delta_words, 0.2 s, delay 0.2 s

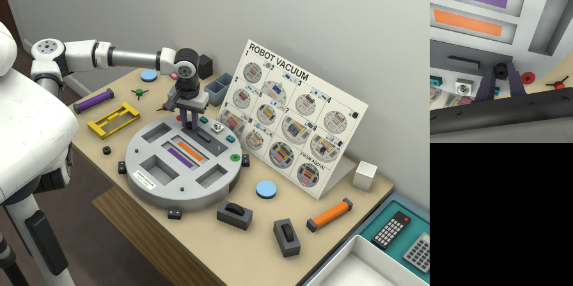R -79 1027 1078, 0 100 -1, -94 0 35, 22. Base. Camera 1906, 0 72 70, 100 0 0

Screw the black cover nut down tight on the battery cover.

R right 0 cw 51 close 11 B500500500
